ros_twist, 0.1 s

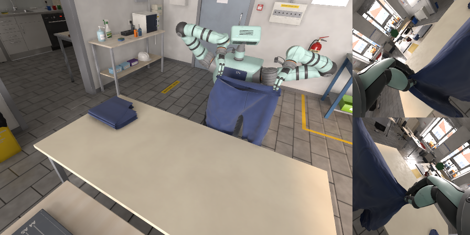R 350 -31 377, 8 4 -100, 94 33 9, 0, tips 15 37 103, 18 48 105, 4 44 103. L 350 290 377, 9 -1 -100, -99 10 -9, 0, tips 11 -38 102, 19 -48 105, 4 -49 105. Base. Camera 1400 246 811, -71 -38 -60, -50 86 5

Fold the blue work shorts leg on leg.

right_twist: {linear: {x: 0.070, y: -0.001, z: -0.139}, angular: {x: 0.00, y: 0.00, z: 0.00}}
right_gripper: {position: 0.000}
right_thumb: {thumb_x: 0.000, thumb_y: 0.000, thumb_z: 0.000}
right_index: {index_x: 0.000, index_y: 0.000, index_z: 0.000}
right_middle: {middle_x: 0.000, middle_y: 0.000, middle_z: 0.000}
left_twist: {linear: {x: 0.070, y: 0.003, z: -0.138}, angular: {x: 0.00, y: 0.00, z: 0.00}}
left_gripper: {position: 0.000}
left_thumb: {thumb_x: 0.000, thumb_y: 0.000, thumb_z: 0.000}
left_index: {index_x: 0.000, index_y: 0.000, index_z: 0.000}
left_middle: {middle_x: 0.000, middle_y: 0.000, middle_z: 0.000}
cmd_vel: {linear: {x: 0.000, y: 0.000}, angular: {z: 0.00}}
